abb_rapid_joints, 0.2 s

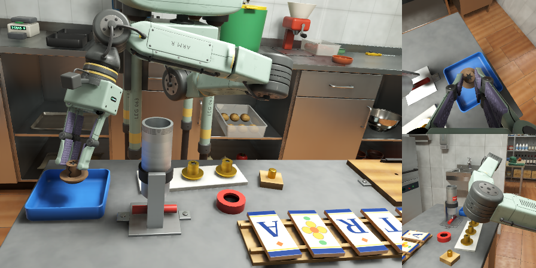R joints -23 105 70 117 93 85 -59, 637 -323 90, 40 -31 -86, -61 -79 0, 23. Torso joints 538. Camera 1185 -294 386, -85 33 -41, 32 94 9
MoveAbsJ [-23.3,105.2,69.7,116.7,93.5,84.9,-59.0], vmax, fine, tool0;
g_MoveTo 23.1;
Set_torso [538.0];

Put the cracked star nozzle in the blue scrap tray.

MoveAbsJ [-23.9,103.0,72.7,119.0,96.6,82.5,-60.0], vmax, fine, tool0;
g_MoveTo 17.3;
